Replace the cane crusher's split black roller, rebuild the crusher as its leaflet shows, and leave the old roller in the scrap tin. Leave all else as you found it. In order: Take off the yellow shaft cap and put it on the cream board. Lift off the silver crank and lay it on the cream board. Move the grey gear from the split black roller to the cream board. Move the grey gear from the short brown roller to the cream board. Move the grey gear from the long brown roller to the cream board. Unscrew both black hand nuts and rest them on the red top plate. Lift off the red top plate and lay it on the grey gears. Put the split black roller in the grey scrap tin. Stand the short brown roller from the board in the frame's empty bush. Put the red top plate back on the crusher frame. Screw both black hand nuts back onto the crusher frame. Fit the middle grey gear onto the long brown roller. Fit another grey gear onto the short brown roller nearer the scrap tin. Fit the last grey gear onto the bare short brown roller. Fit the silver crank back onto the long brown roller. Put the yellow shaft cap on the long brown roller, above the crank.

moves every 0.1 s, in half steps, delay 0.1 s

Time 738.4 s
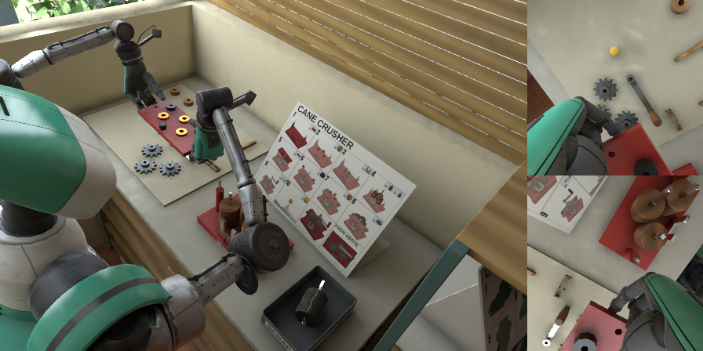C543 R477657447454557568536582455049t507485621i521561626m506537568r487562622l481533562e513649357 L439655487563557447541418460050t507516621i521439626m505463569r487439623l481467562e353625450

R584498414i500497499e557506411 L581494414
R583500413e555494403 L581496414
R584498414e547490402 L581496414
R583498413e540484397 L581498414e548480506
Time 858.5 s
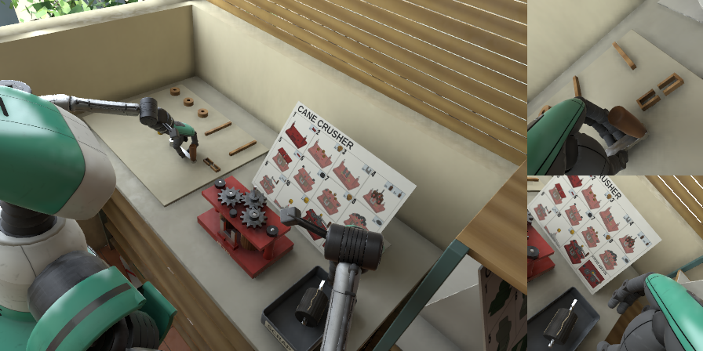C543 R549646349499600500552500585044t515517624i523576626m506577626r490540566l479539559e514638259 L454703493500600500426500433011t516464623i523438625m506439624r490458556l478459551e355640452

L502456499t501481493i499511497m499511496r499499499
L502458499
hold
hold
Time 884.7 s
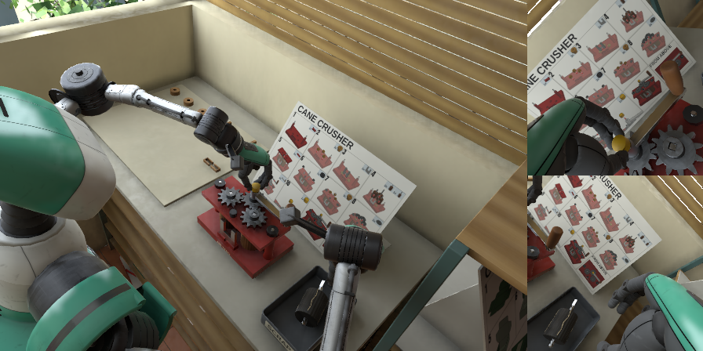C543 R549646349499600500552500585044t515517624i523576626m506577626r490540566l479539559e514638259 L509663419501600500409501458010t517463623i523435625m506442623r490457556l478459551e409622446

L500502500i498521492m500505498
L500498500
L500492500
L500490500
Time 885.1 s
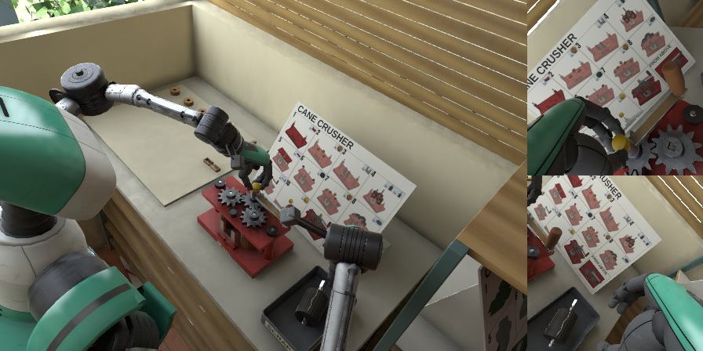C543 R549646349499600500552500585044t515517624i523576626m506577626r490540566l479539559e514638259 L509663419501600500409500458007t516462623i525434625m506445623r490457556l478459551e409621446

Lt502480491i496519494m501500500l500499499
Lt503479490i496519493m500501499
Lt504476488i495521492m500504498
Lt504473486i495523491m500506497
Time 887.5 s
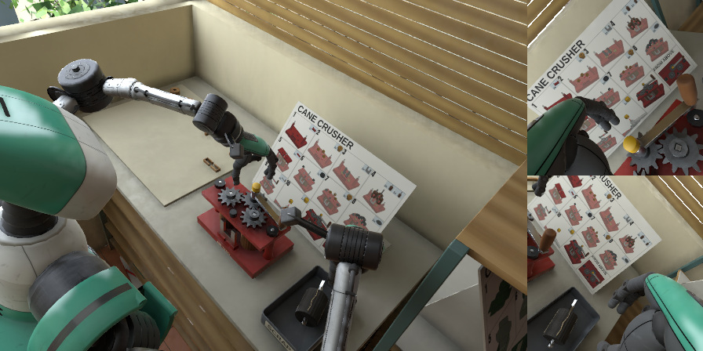C543 R549646349499600500552500585044t515517624i523576626m506577626r490540566l479539559e514638259 L505653421500600500410500457070t515496624i524410626m507411625r490460565l479461559e403616447

L395474533500484500500
L390482536498484501500
L389482534499484503500
L389482534499484503500e396500508
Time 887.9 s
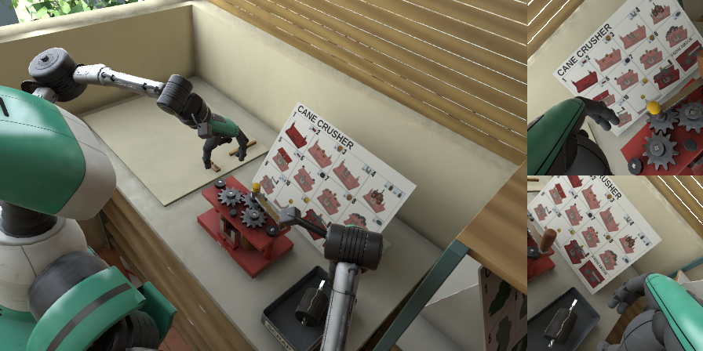C543 R549646349499600500552500585044t515517624i523576626m506577626r490540566l479539559e514638259 L484648427502600499415501447070t515496624i524410626m507411625r490460566l479461560e384617452

L389482534499482503500
L390482536499482503500
L392482535499484503500
L392482535499484503500
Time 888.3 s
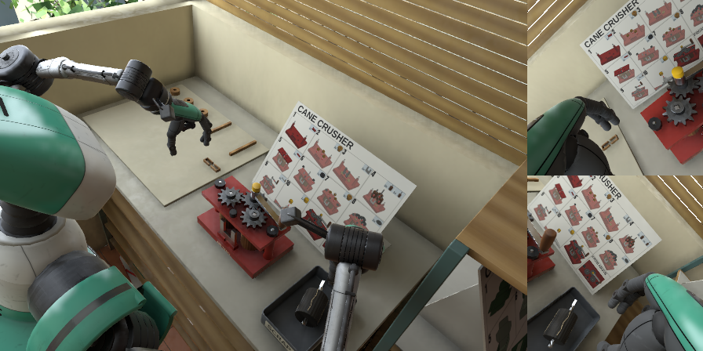C543 R549646349499600500552500585044t515517624i523576626m506577626r490540566l479539559e514638259 L462644435501600500422501437070t515496624i524410626m507411625r490460566l479461560e363619451

L391482533501484502500
L391482533501484502500
L397482532499484503500
L418486528499486503500
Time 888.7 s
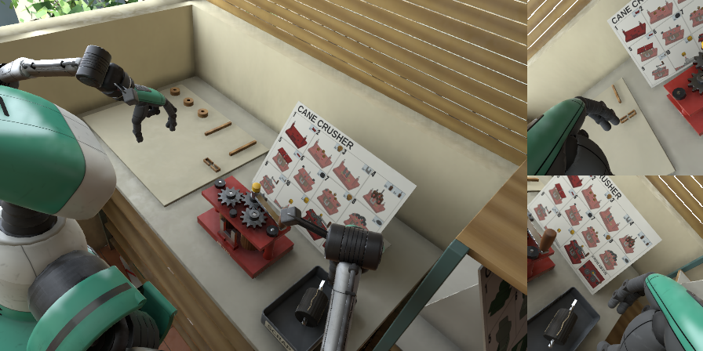C543 R549646349499600500552500585044t515517624i523576626m506577626r490540566l479539559e514638259 L443641441501600500428501430070t515496624i524410626m507411625r490460566l479461560e348623447

L441492520499492503500
L469496510499496503500
hold
L500498500
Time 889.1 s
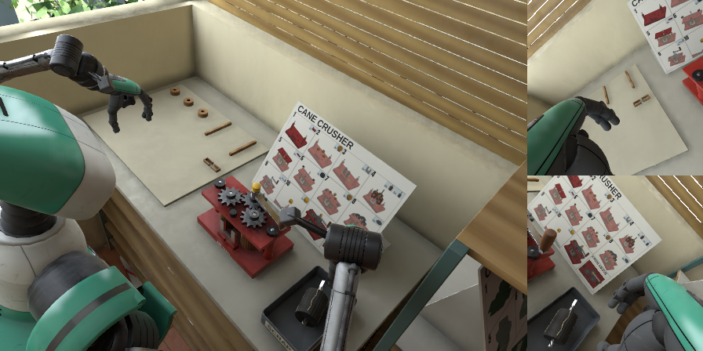C543 R549646349499600500552500585044t515517624i523576626m506577626r490540566l479539559e514638259 L430639445500600499433500425070t515496624i524410626m507411625r490460566l479461560e337627442

L500498500500500500500
hold
hold
hold
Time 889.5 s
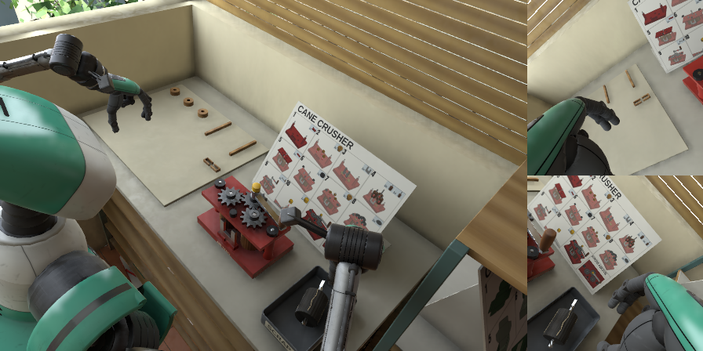C543 R549646349499600500552500585044t515517624i523576626m506577626r490540566l479539559e514638259 L430639445500600499433500425070t515496624i524410626m507411625r490460566l479461560e337627442

hold
hold
hold
hold
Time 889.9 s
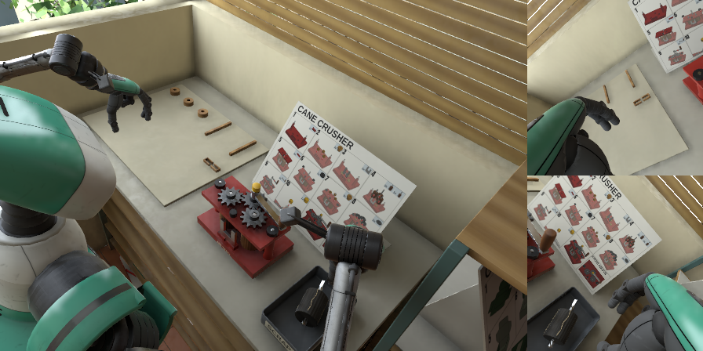C543 R549646349499600500552500585044t515517624i523576626m506577626r490540566l479539559e514638259 L430639445500600499433500425070t515496624i524410626m507411625r490460566l479461560e337627442

hold
hold
hold
hold
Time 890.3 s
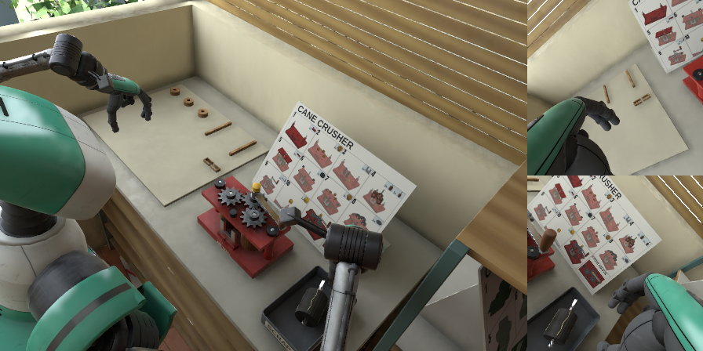C543 R549646349499600500552500585044t515517624i523576626m506577626r490540566l479539559e514638259 L430639445500600499433500425070t515496624i524410626m507411625r490460566l479461560e337627442

done
